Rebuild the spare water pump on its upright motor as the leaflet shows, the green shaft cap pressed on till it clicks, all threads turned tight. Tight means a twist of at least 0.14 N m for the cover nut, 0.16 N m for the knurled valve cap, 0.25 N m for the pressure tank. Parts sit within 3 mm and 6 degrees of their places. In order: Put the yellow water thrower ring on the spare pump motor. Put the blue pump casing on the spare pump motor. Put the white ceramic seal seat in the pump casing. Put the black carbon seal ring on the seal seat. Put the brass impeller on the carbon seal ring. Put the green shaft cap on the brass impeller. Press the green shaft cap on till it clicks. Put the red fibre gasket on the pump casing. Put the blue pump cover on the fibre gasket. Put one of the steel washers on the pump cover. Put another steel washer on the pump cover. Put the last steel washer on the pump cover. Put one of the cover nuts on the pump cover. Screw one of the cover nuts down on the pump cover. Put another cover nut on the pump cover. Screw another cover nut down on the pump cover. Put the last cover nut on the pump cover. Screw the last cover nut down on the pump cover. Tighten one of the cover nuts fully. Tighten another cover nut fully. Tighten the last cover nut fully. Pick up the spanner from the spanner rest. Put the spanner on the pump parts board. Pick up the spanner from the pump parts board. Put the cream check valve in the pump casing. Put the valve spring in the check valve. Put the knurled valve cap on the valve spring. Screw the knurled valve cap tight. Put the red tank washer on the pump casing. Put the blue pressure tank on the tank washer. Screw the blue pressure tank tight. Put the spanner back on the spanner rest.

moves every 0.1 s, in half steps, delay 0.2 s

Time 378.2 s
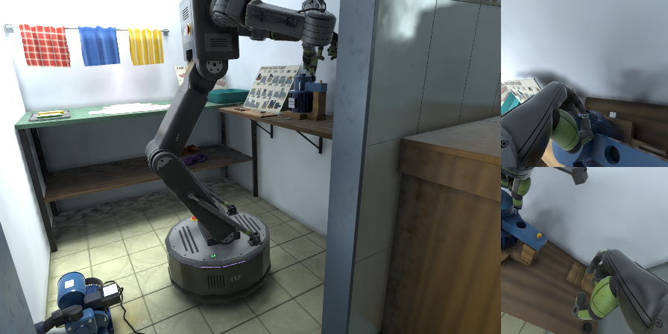C518 R579498582500600500587500550023t517521606i517573607m506544574r490540566l479539560e550475498 L580515654500600501439501421000t518464605i519443607m507456570r490460562l479460556e505455683

L499498501497602500500t500497499i501503498m500500498r500500499l500500499
L497496500499558499500t500501500i500499500m500500501r500500501l500500501
L497498500499502499500t500503500i500497500
L497498497499442499500t499505500i499495500e531498472
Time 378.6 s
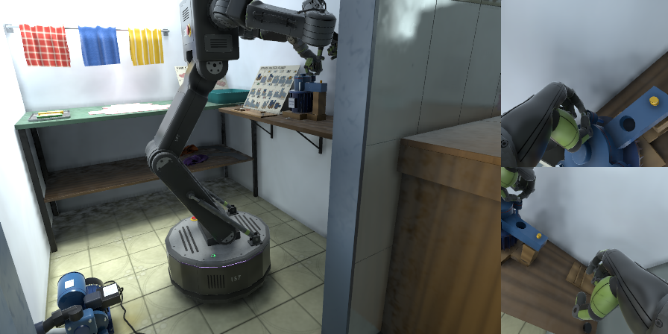C518 R580498582500600500587500550023t517521606i517573607m506544574r490540566l479539560e550474498 L580515654500600500403500476000t518463605i519443607m507456568r490460560l479460555e495454695

L497498497500400500500t499505501i499495500
L497496497500384500500
L497498497500380500500t500502500m500500501r500500501e567514410
L496500498500380500500t500501500m500500502r500500502l500501501
